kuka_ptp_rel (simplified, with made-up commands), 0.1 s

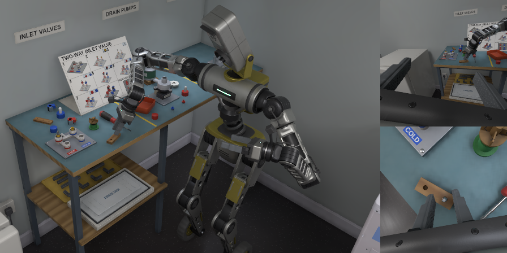R joints 42 83 -55 129 -128 78 80, 389 -374 40, 38 -22 -90, -51 -86 0, 30. L joints 17 48 19 115 -55 75 -59, 388 229 304, 28 -96 -7, -91 -25 -34, 110. Torso joints 424. Base. Camera 1413 818 1154, -66 -50 -57, -64 76 8

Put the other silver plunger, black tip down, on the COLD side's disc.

R: PTP_REL {A1 -0.03, A2 -0.06, A3 -0.03, A4 -0.09, A5 -0.05, A6 -0.05, A7 -0.02}
